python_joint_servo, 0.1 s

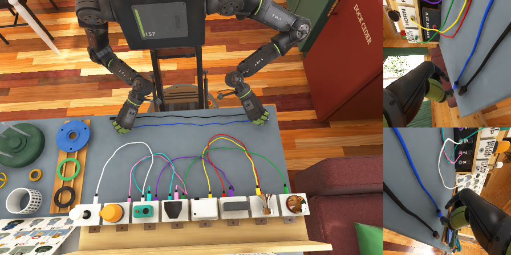R joints -15 20 -39 124 -54 -92 23, 301 -247 27, 4 -73 -68, 100 0 7, 12, tips 15 28 124, 15 66 125, 6 43 74, -10 40 66, -21 39 60. L joints -6 60 -49 129 -28 -92 51, 299 381 31, 6 72 -69, -100 1 -7, 11, tips 15 -28 125, 15 -66 125, 6 -43 74, -10 -40 66, -21 -39 59. Torso joints 454. Base. Camera 706 96 988, -37 -2 -93, 5 100 -4
right.servo_j([-0.265, 0.355, -0.687, 2.161, -0.949, -1.603, 0.395])
right.gripper.move(0.012)
right.move_thumb(0.015, 0.028, 0.124)
right.move_index(0.015, 0.066, 0.125)
right.move_middle(0.006, 0.043, 0.074)
right.move_ring(-0.010, 0.040, 0.066)
right.move_little(-0.021, 0.039, 0.060)
left.servo_j([-0.108, 1.051, -0.859, 2.246, -0.485, -1.605, 0.896])
left.gripper.move(0.011)
left.move_thumb(0.015, -0.028, 0.125)
left.move_index(0.015, -0.066, 0.125)
left.move_middle(0.006, -0.043, 0.074)
left.move_ring(-0.010, -0.040, 0.066)
left.move_little(-0.021, -0.039, 0.059)
torso.move(0.454)
base.move(0.000, 0.000, 0.000)

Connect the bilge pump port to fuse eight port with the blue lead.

right.servo_j([-0.271, 0.354, -0.687, 2.115, -0.952, -1.572, 0.436])
right.move_thumb(0.014, 0.027, 0.124)
right.move_little(-0.021, 0.039, 0.059)
left.servo_j([-0.115, 1.028, -0.870, 2.201, -0.510, -1.578, 0.914])
left.move_little(-0.021, -0.039, 0.058)
